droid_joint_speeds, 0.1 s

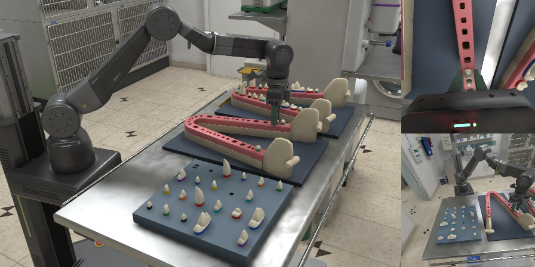R joints -31 58 42 0 80 29, 682 299 939, 0 0 -100, -4 100 0, 27. Torso joints 428. Base. Camera 907 -880 1494, -35 82 -45, 93 37 -5

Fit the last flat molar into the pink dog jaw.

[0.00, -0.07, -0.07, 0.00, 0.13, 0.00, 0.70, 0.001, 0.000, 0.000, 0.00]
